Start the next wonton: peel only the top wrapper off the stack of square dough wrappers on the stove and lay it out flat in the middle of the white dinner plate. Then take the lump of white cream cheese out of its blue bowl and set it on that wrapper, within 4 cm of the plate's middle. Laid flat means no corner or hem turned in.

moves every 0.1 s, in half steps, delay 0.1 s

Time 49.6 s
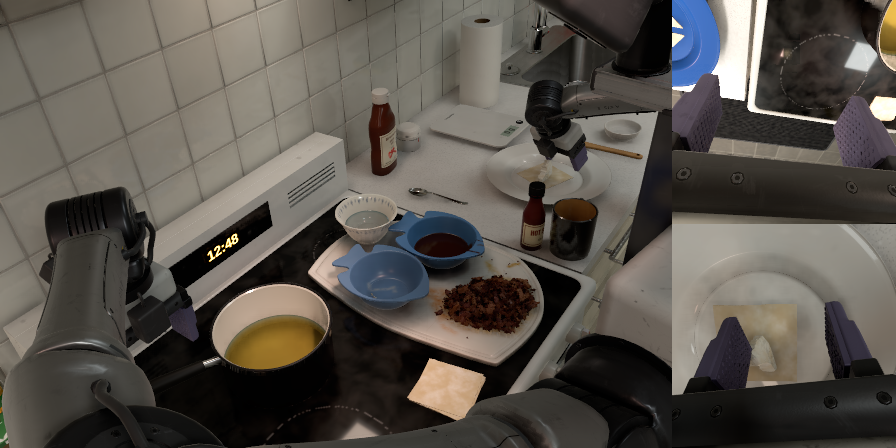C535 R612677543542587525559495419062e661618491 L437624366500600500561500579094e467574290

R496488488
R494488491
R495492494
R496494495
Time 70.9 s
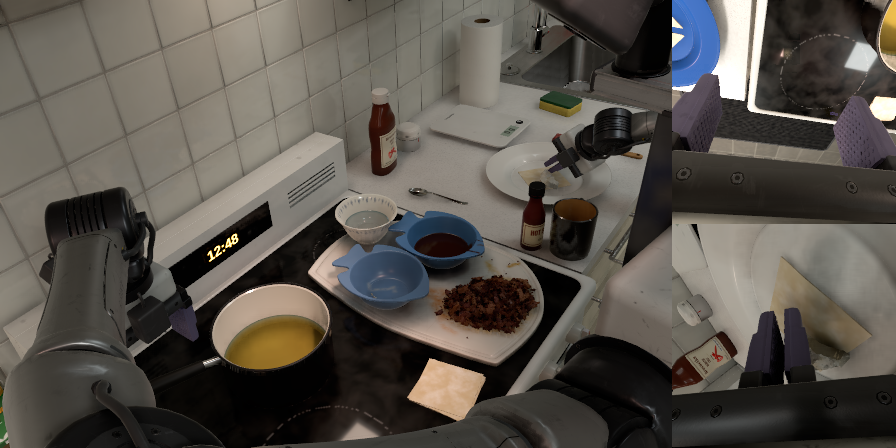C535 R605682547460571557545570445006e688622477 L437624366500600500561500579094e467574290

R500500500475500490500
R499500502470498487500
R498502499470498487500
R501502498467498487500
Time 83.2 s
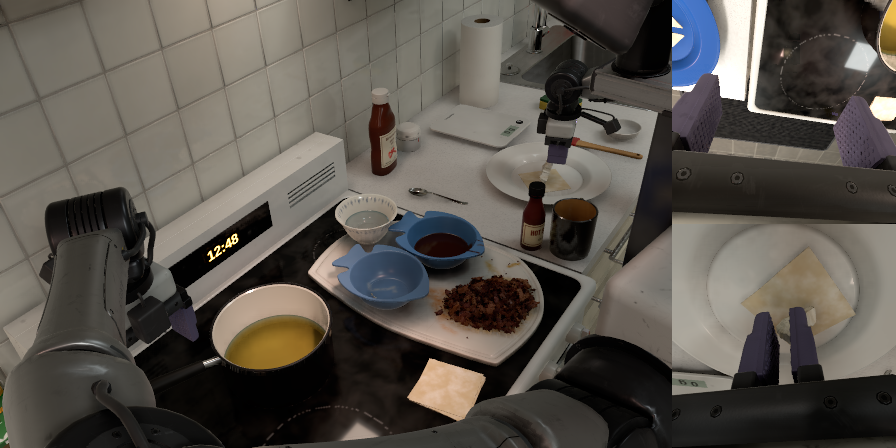C535 R606676542501600504460504408013e668616489 L437624366500600500561500579094e467574290

hold
hold
hold
hold
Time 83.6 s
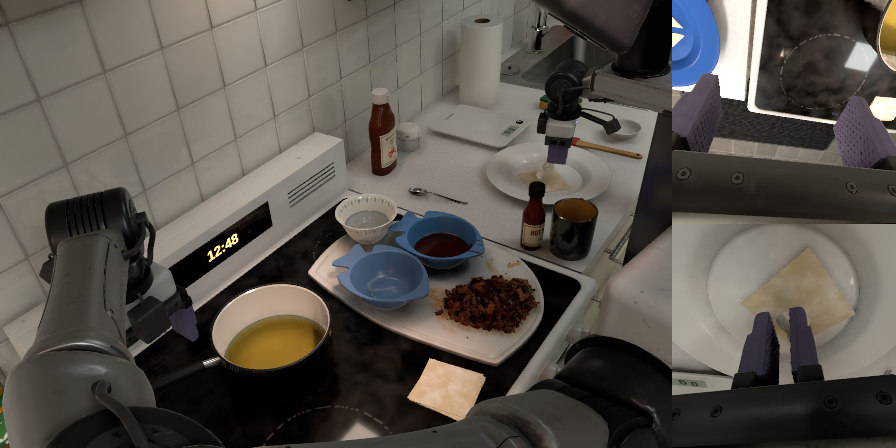C535 R606676542501600504460504408013e668616489 L437624366500600500561500579094e467574290

hold
hold
hold
hold
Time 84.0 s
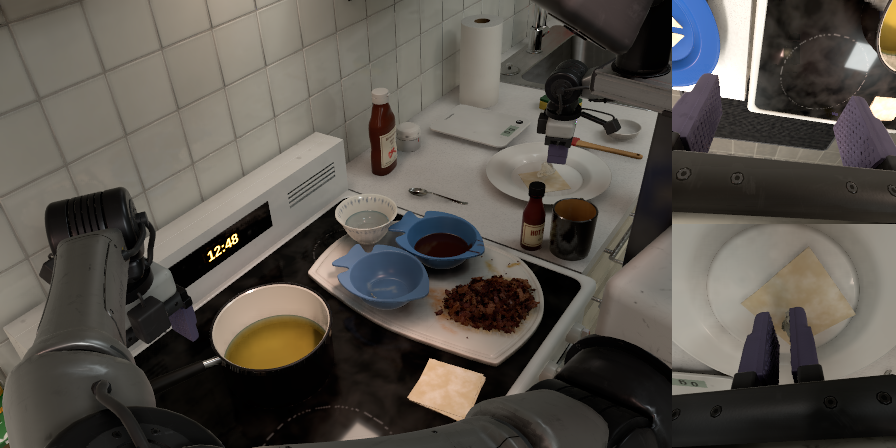C535 R606676542501600504460504408013e668616489 L437624366500600500561500579094e467574290

hold
hold
hold
hold
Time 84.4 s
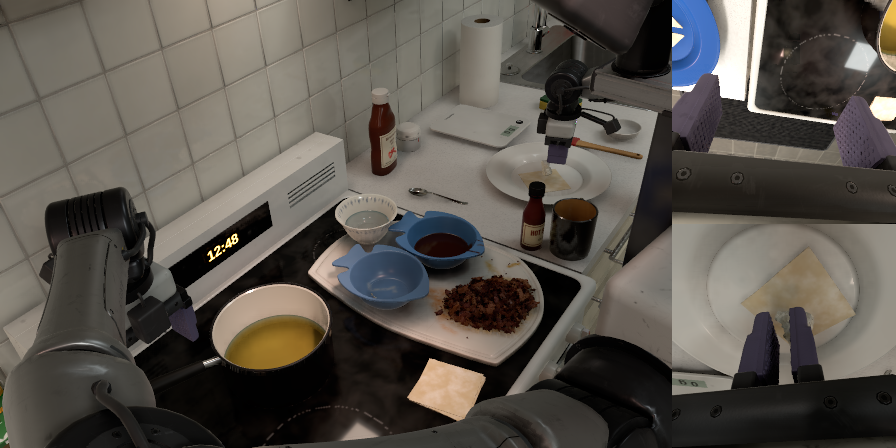C535 R606676542501600504460504408013e668616489 L437624366500600500561500579094e467574290

hold
hold
hold
hold
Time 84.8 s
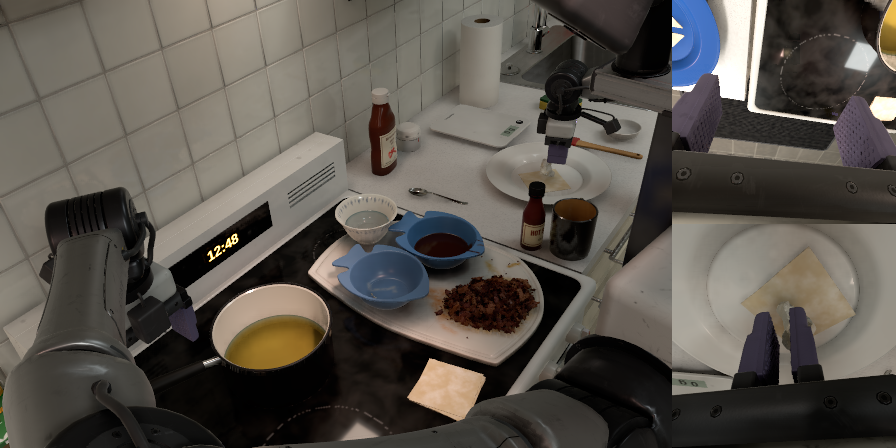C535 R606676542501600504460504408013e668616489 L437624366500600500561500579094e467574290

hold
hold
hold
hold
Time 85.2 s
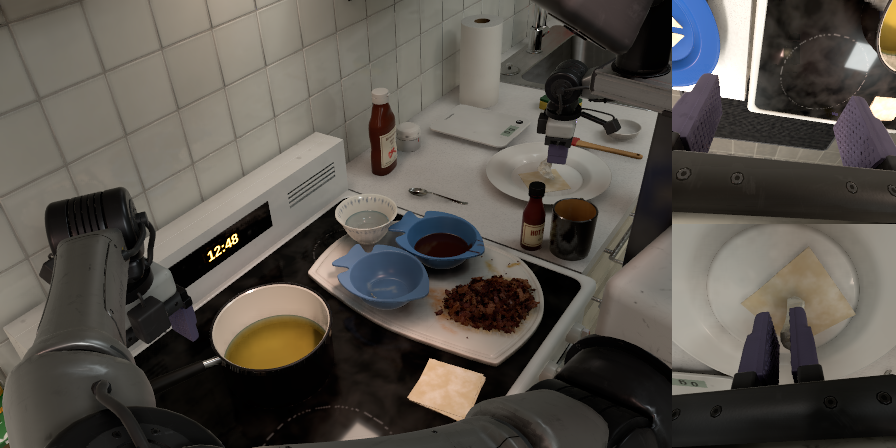C535 R606676542501600504460504408013e668616489 L437624366500600500561500579094e467574290

hold
hold
hold
hold
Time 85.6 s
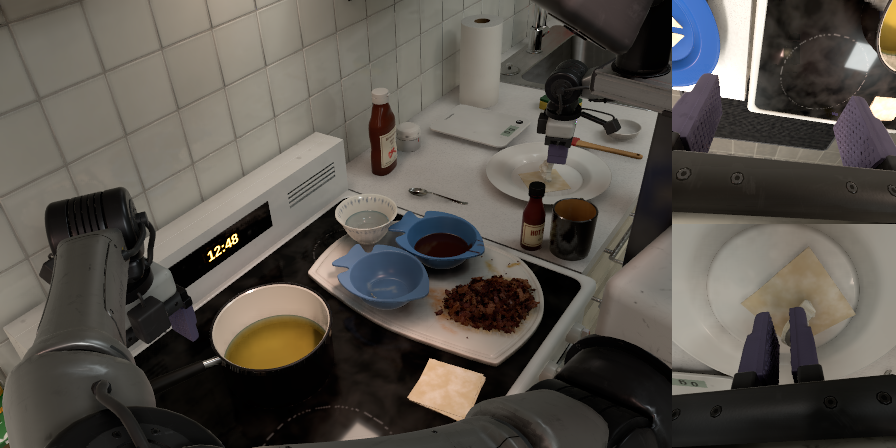C535 R606676542501600504460504408013e668616489 L437624366500600500561500579094e467574290

hold
hold
hold
hold
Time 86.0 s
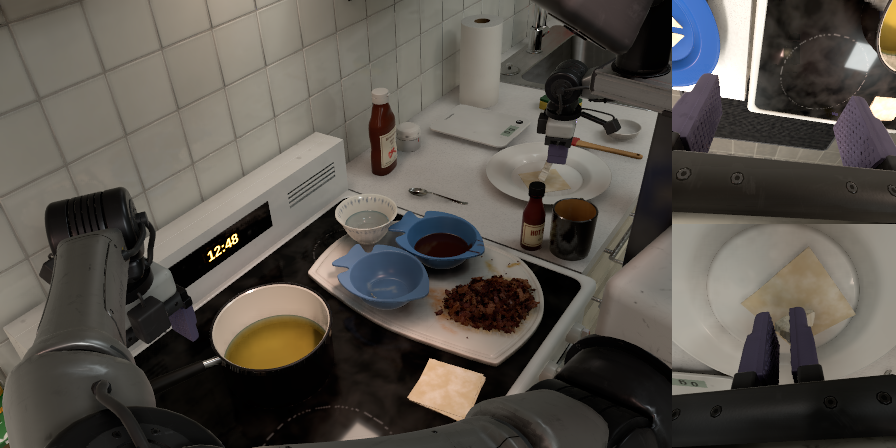C535 R606676542501600504460504408013e668616489 L437624366500600500561500579094e467574290

hold
hold
hold
hold
